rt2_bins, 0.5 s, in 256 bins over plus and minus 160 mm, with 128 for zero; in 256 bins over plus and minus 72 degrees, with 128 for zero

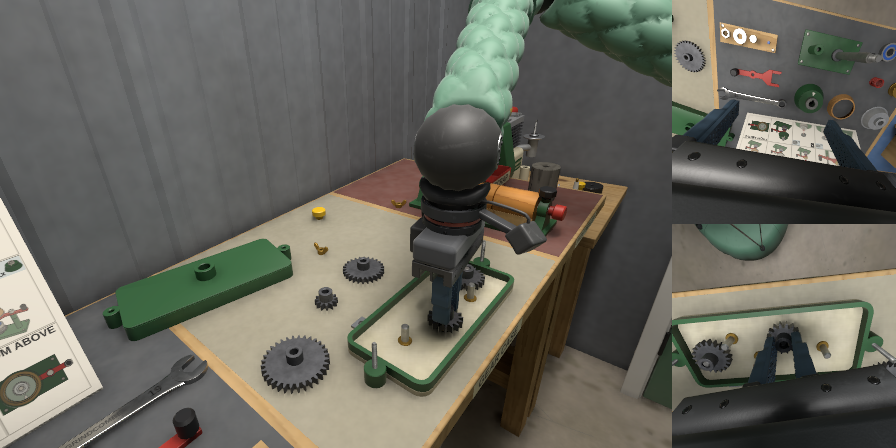R 439 208 41, 0 0 -100, -17 99 0, 20. L 538 659 275, 0 0 -100, 0 100 0, 110. Camera 246 567 366, 66 -61 -45, -70 -71 -7

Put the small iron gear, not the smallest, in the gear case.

0 127 128 123 128 127 128 178 128 128 128 128 128 128 0
